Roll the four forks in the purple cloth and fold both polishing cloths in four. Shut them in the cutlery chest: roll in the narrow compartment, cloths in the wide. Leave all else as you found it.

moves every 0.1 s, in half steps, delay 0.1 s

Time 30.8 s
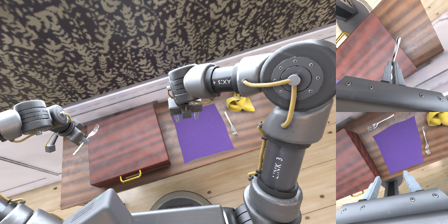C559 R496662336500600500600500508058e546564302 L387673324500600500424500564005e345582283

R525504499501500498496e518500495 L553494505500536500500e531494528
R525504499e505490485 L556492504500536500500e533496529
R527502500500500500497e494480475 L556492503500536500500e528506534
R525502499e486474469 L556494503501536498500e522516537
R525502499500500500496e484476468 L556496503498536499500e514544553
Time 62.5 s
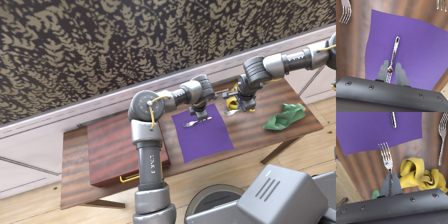C559 R558704364500600500475500597005e612608354 L508710361499600503525503403020e464618324

R498500499 L495460496500494500500
R496500500 L490466493500490500500
R493500501 L486468491501484498500
R491500500 L480468486499480497500
R489500499 L477470482499476497500
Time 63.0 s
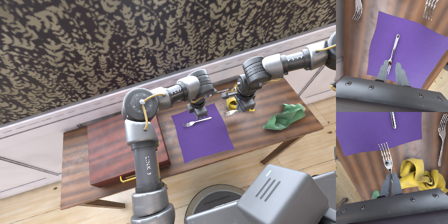C559 R557704364500600500475500597005e611608354 L505701359500600503535503407020e459612322

R487500500 L474470481500472496500e462478486
R487500500 L473472478500468496503e459474483
R485502499 L469474476498466495500e458476482
R484502501 L467476476498464495500e453484482
R482502500 L466476475498462495500e455476478
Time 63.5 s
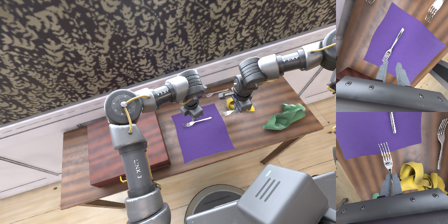C559 R553704364500600500475500597006e608608355 L498695354503600503560501420023e449607317

R482500500 L464478474497462496500e457474475
R480500499 L463478471495460496500e455478474
R479500501 L466480470496460494500
R479502501 L465480472498460495500
R479502501 L463482471497462496500
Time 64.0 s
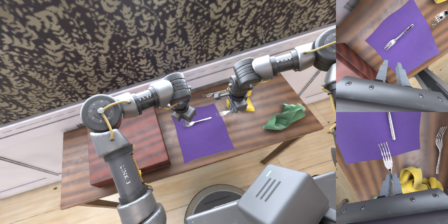C559 R548705364500600500475500597006e603609355 L489689347507600503583496445023e436603311

R479502501 L465484472495462496500
R480502499 L468484474495464496500
R480502499 L468486474495464496500
R478502500 L468486474495466496500e462486468
R473502500 L466486473495466496500e464478465
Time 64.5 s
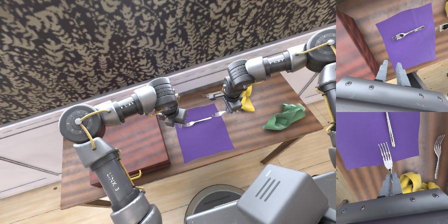C559 R543705364500600500475500597006e598610356 L481686340510600502596491474023e425602304

R470502499 L467484471495466496500e464482465
R467502500 L466486470495466496500e459492465
R465502499 L466488470495466496500
R462502500502500501500 L464488469494466495500
R461504499 L465486468494464495500
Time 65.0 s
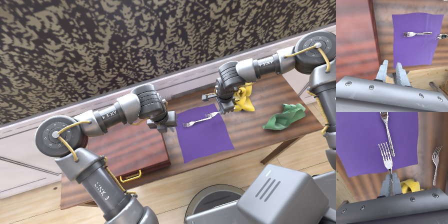C559 R535706364500600500475500597006e590611355 L472682332513599501599487504023e415600295

R461504499 L465486466493464497500
R461504499e461504494 L463488467493464497500
R462504500e461500493 L463490467493464497500
R462504500 L464492465494464495500
R463504498 L465492466494464495500
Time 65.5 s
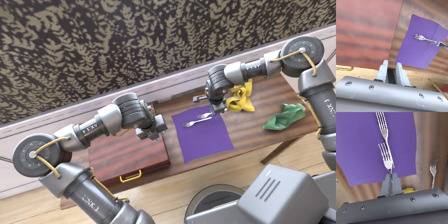C559 R525707364500600500475500597006e580612354 L463679324517599501592484536023e405601284

R466504497 L465492468493464497500
R468504498 L465492468493464497500
R470504497 L465494466491464496500
R475504497 L467496467491466496500e470506452
R478506496 L466498468491466496500e474496448
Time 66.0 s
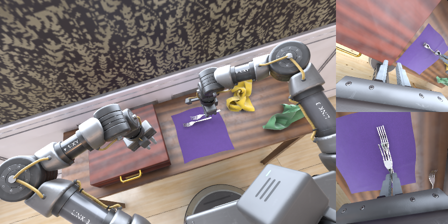C559 R517708363500600500475500597006e572614352 L455678315521598500576484563023e396604272

R482506496 L466500468494466495500e476496444
R485506495 L467502467492466494500e473506445
R486506498 L465504466492466494500
R486508498 L464506465492466494500
R487508496 L463510462490466493500
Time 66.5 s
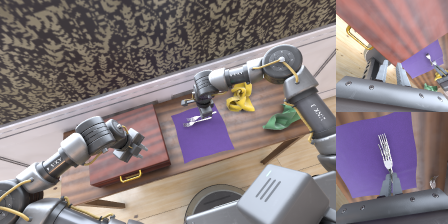C559 R513710362500600500475500597006e568616351 L446678307526597501553485584023e390606258

R487508496 L464512463490466493500
R487508496 L466512464490466493500
R488508497 L466512464490468493500
R490508497 L467514467490468493500
R492508498 L469516467490468493500
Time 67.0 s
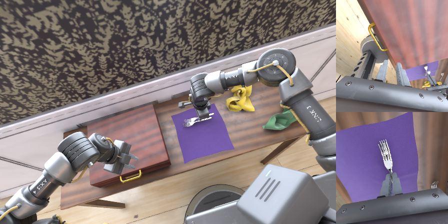C559 R510712361500600500475500597006e565618351 L437682298532595501525490596023e384615244

R492510498 L472518471489470495500
R495510497 L474518472489470495500
R496510498 L476518475490472497500
R498510499 L479518479490472497500
R498512499 L484522481489472499500
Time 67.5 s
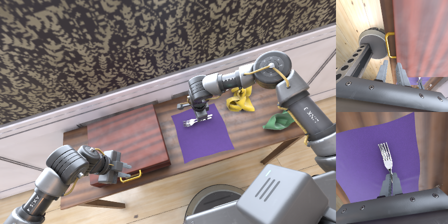C559 R508715361500600500475500597006e563620350 L431686291535594502499498600023e381622234

R500512500 L487526485489472499500
R502512501 L488530488491474500500
R502512501 L490532489491476500500
R500512500 L492530489491478500500
R500510500 L493524492493482501500
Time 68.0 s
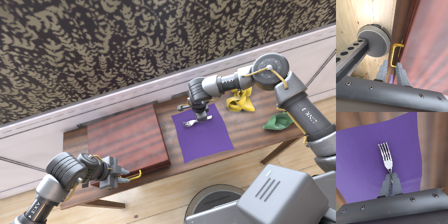C559 R508718361500600500475500597006e563622351 L428694288536593502477507597023e381627230

L495514496
hold
L500500500500500500500
hold
hold
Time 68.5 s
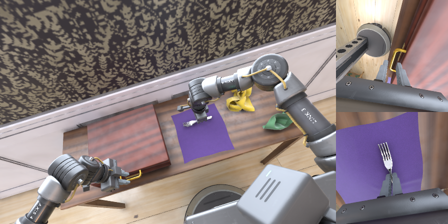C559 R508719361500600500475500597006e563622351 L427696287535594502473508596023e381628229

hold
R500502500500500500515
hold
hold
hold
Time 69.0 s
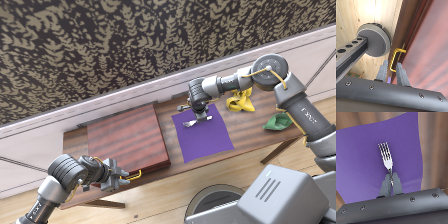C559 R508719361500600500475500597021e563622351 L427695287535594502473508596023e381628229

hold
hold
hold
hold
hold
R500484500 L503504499
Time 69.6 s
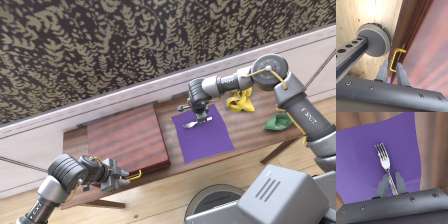C559 R508719361500600500475500597021e563622351 L427695287535594502473508596023e381628229

R500466500 L504508500
R502456501 L506512501
R502460501 L506512501
R508470511e509470495 L506514501
R518480522502500501500e515478501 L504514500e500498500
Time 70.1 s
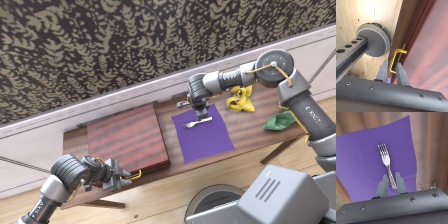C559 R509710362500600500475500597021e564616350 L428698287535594502473508596023e381629230

R533486542504500500500 L504514500
R546490557506500501500 L506512501
R557490572510502503500 L507514499
R562492579510502503500 L506514501
R562492583510500503500 L504512500
